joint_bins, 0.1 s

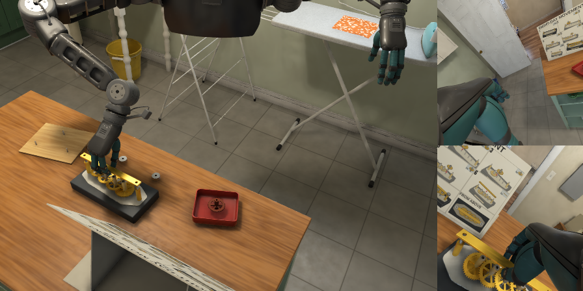R joints 86 54 -109 112 -143 74 -79, 553 -270 113, 5 -3 -100, 88 -48 6, 13, tips 15 32 124, 23 60 126, 6 60 125, -10 43 56. L joints 55 121 -44 127 103 -56 16, 381 467 377, 0 0 -100, -100 0 0, 96, tips 15 12 123, 21 -106 124, 4 -106 125, -13 -107 122. Torso joints 494. Base. Camera 1291 45 906, -73 0 -68, -3 100 3

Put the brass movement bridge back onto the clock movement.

128 128 128 128 128 128 128 1 128 128 128 128 128 128 128 128 128 128 128 128 128 128 128 128 128 128 128 255 128 128 128 128 128 128 128 128 128 128 128 128 128 128 128 128
